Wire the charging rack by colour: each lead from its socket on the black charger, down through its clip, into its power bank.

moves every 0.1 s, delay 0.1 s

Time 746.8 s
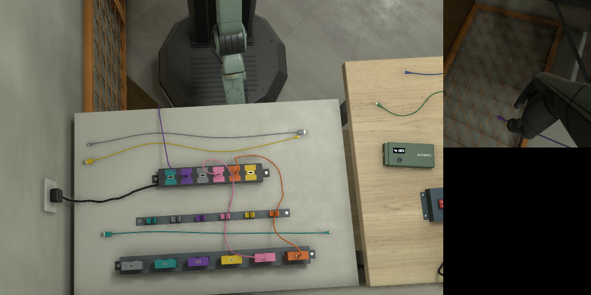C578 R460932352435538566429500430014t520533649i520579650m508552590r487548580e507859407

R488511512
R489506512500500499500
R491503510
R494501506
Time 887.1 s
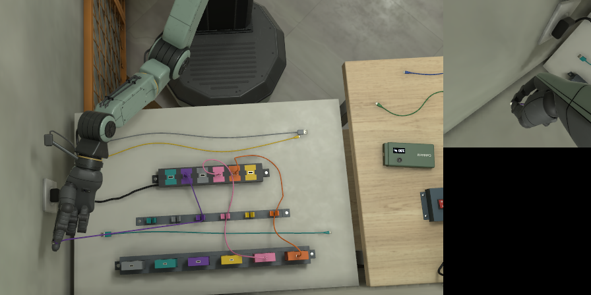C578 R412777255499456410463584460000t530567639i531583653m508554575r487545570e464825379

R498496500506507501500
R497497500504505501500
R498497500502503501500
hold
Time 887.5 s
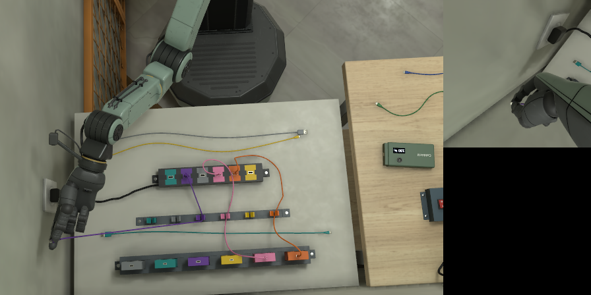C578 R411776255491464407459586471000t529568638i531583653m508554575r487545570e465823377

hold
R499499500500500500500
hold
hold
R499499503499500500500
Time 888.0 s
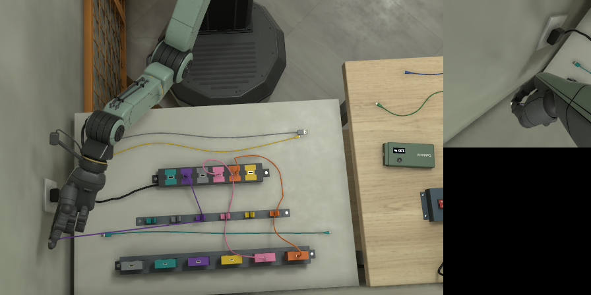C578 R411776255490464407459587471000t529568638i531583653m508554575r487545570e465823377

R498500508498501500500
R497501514496501500500
R497502519494501499500
R497503523494502498500
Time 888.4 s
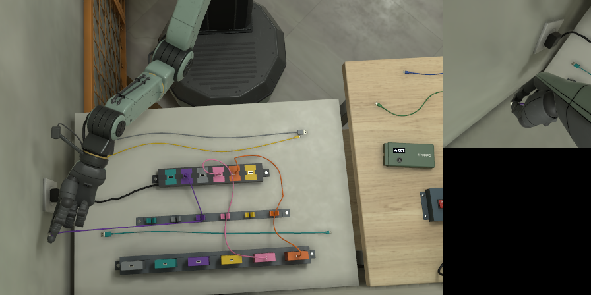C578 R411776261488460409460586467000t529568639i531583653m508554575r487545570e466828381

R496504525494503499500
R496504525493503499500
R497504524493502499500
R497504524493502499500
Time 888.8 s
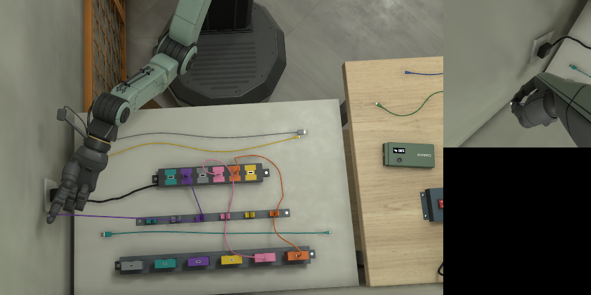C578 R409778272483452414460583462000t530568639i531583653m508554575r487545570e468836389

R497505525493502499500
R497506525492502499500
R498508524491502499500
R499509523491501499500
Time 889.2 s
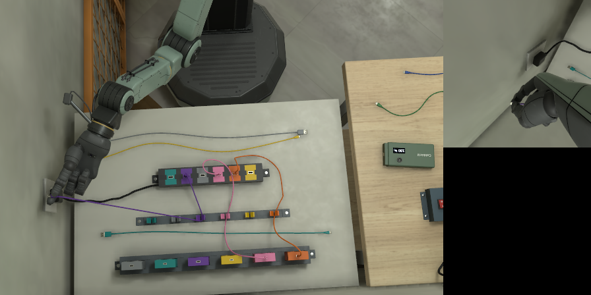C578 R408780283479443420460579454000t530568639i531583653m508554575r487545570e472843398

R498509523491501499500
R498510524491501499500
R499510524492501500500
R499510523493501500500
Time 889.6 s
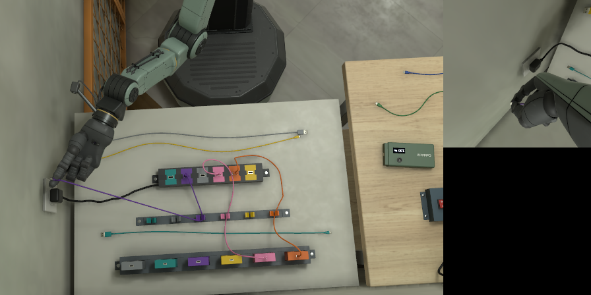C578 R408784294477434429461573445000t530568639i531583653m508554575r487545570e476850408

R499511522495502499500
R498512522499503500500
R499513521502503500500
R499513521504503500500
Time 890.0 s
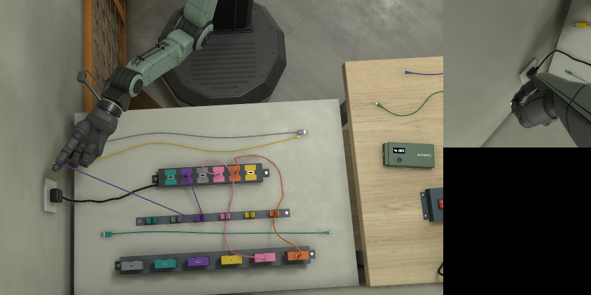C578 R407789303474432431459572444000t530567639i531583653m508554575r487545570e480854416

R499514521504503500500
R499513520504503500500
R499512518504503500500
R499509513503502500500
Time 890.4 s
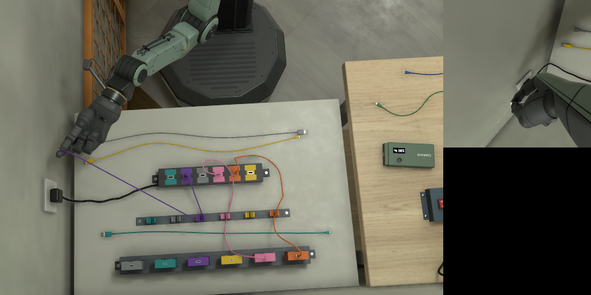C578 R407796313471438427457576452000t530568639i531583653m508554575r487545570e484857423

R499505508502502500500
R499502504
hold
hold
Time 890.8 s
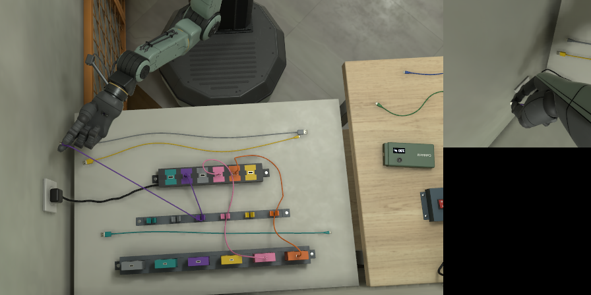C578 R407797314469439427457577453000t530567639i531583653m508554575r487545570e485857424

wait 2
R499499500
R498498501
R497497501
R496497501
R496497502500500500500
hold
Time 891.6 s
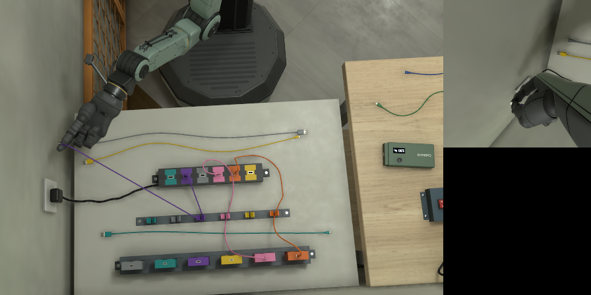C578 R406797315469439427457577453000t529568638i531583653m508554575r487545570e484857424

hold
hold
R499499500
R501500499
R504502498
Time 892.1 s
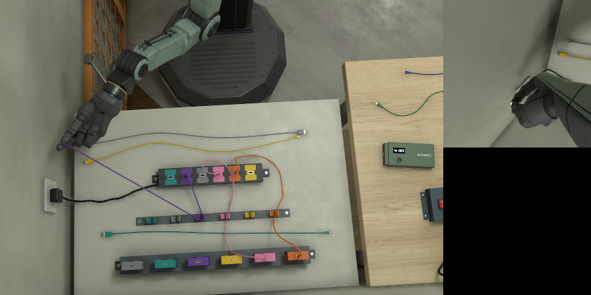C578 R406797315469439427457577453000t529568638i531583653m508554575r487545570e484857424

R506503497
R505503497
R504502497
hold
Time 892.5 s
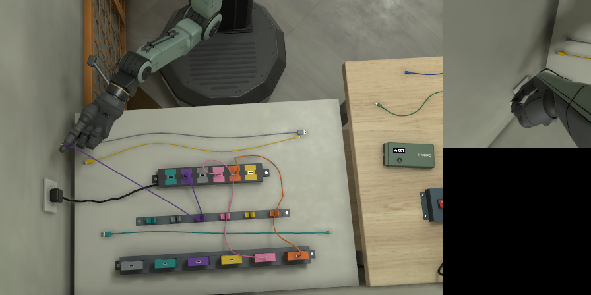C578 R408798314469439427457577453000t530567639i531583653m508554575r487545570e486858425

R501501499
hold
hold
hold
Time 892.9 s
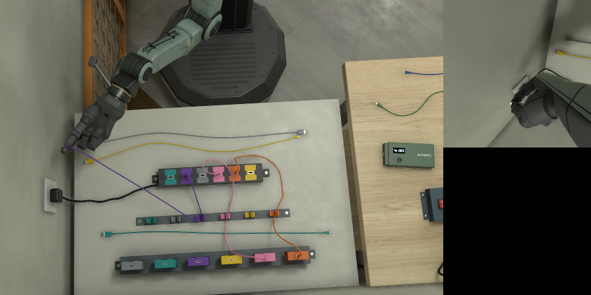C578 R408798313469439427457577453000t530567639i531583653m508554575r487545570e486858425

hold
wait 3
R504500501502499504500
R508501503505497510500
R513503504509495517500
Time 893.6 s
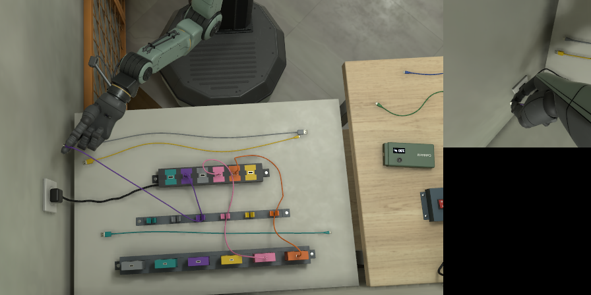C578 R410799313473439425454576455000t530567639i531583653m508554575r487545570e486858426

R518503505511494522500
R519503505512494524500
R519502505511493524500
R519502505511493524500
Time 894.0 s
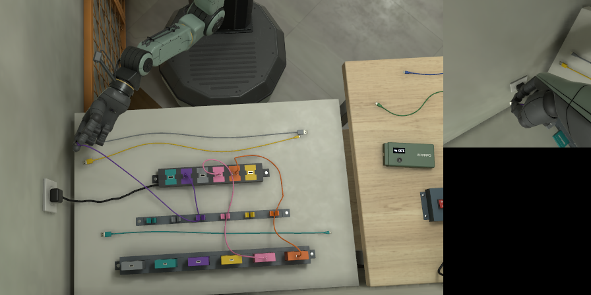C578 R420800315503450413432563462000t530567639i531583653m508554575r487545570e488859430

R518503506510493525500
R518503507510493526500
R517503507509493527500
R515504508509492528500
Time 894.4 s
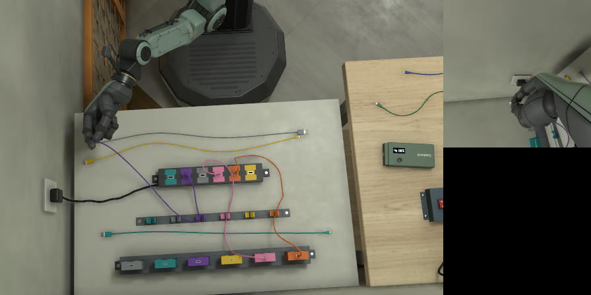C578 R429803318528471408416538462000t530567639i531583653m508554575r487545570e489860433

R514506510509492528500
R514507512508491528500
R513507513507491529500
R511508515507491530500
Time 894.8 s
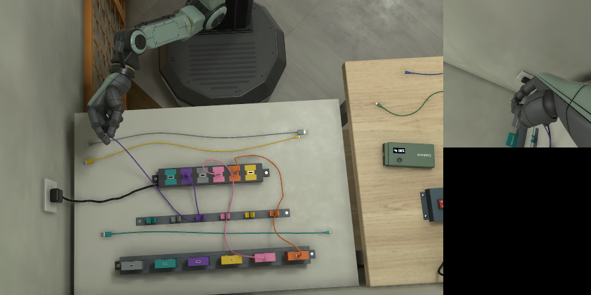C578 R435806322544495411411510455000t530567639i531583653m508554575r487545570e489860435

R510509516506491531500
R508510517505490531500
R506512518505490532500
R504512518505489533500
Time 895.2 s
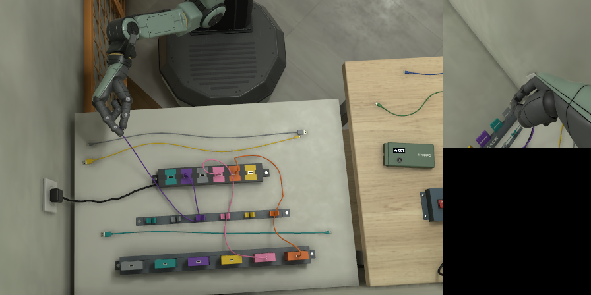C578 R440812330551526418422474443000t530567639i531583653m508554575r487545570e487860437

R503513518505488533500
R501514518504488533500
R499513517504487533500
R498513516504487533500
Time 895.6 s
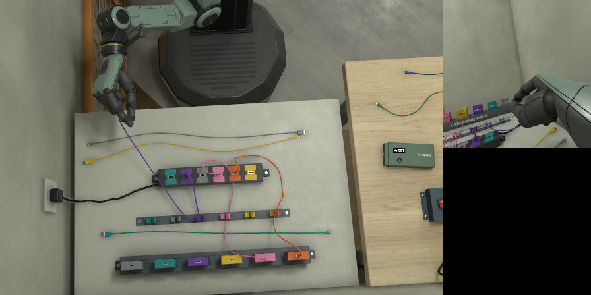C578 R440820340541559431460444428000t530567639i531583653m508554575r487545570e483859436

R497514516503486533500
R497514516502485533500
R497514516502485533500
R498514515502485533500
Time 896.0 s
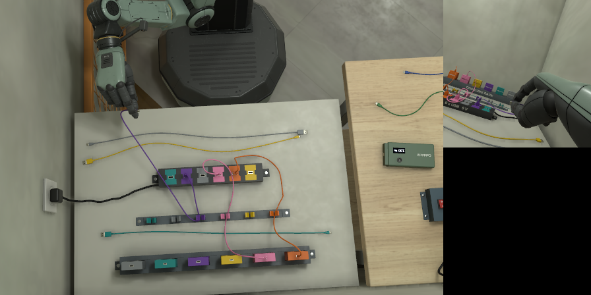C578 R439826347522576439501437422000t530567639i531583653m508554575r487545570e478858435

R499514514502485533500
R500515513501485532500
R501516512501484531500
R501517512502483531500
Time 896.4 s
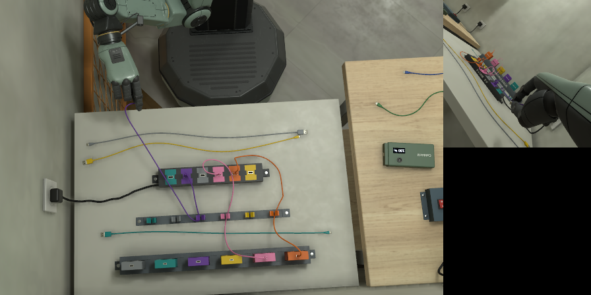C578 R437833353496582442548451427000t530567639i531583653m508554575r487545570e478858435

R501518512502483531500
R501518511502483530500
R501517510502483528500
R501518509501486522500
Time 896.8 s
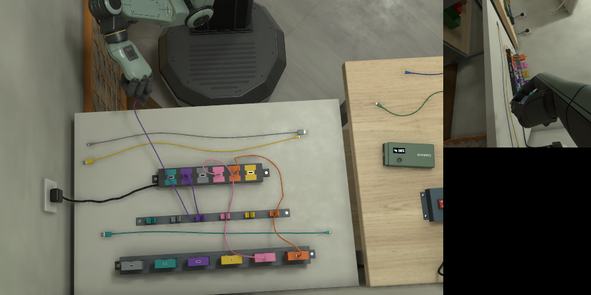C578 R437841358473575440581484443000t530567639i531583653m508554575r487545570e480859436

R501520507501491514500
R500520505501495507500
R500521504500498502500
R500521503499500500500
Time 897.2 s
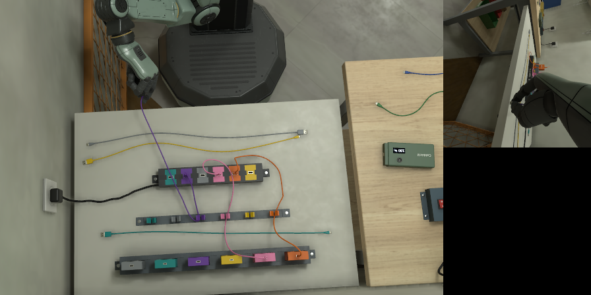C578 R437850361467570437589500454000t530567639i531583653m508554575r487545570e486860439

R500519502498501500500
R501517501497500500500
R501516500495500499500
R501514500494501499500
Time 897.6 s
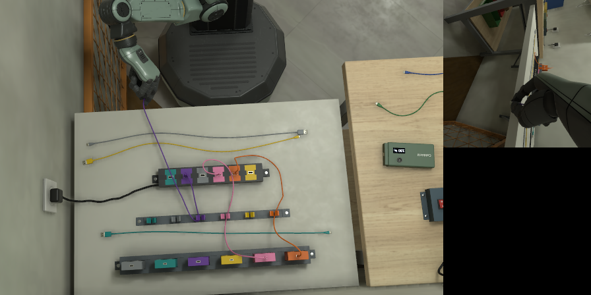C578 R437859361467567433589497454000t530567639i531583653m508554575r487545570e493861443

R501514500495501500500
R502513500495500500500
R502512499495500500500
R501510499496500500500
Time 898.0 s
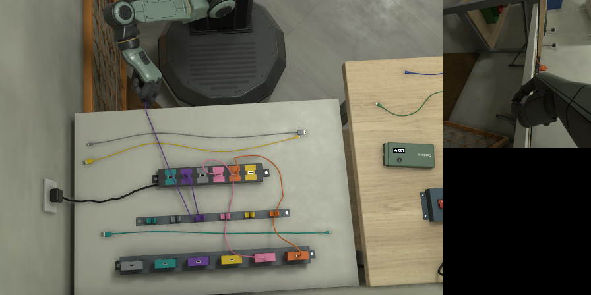C578 R437864361467562429588494454000t530567639i531583653m508554575r487545570e499862446

R501507499497500500500
R501504500
hold
hold
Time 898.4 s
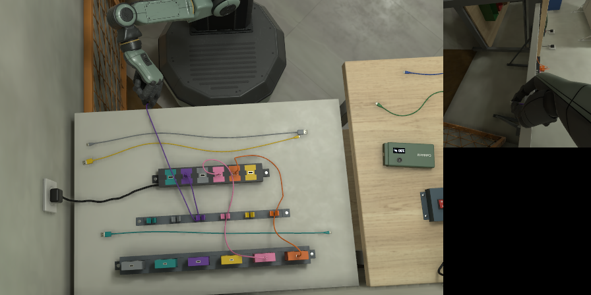C578 R438866360467559427588492454000t530567639i531583653m508554575r487545570e501862447

R501500500t500505497i499495499
R502500501t500501499i500499500
R504500502t500499500i500501500
R505499502
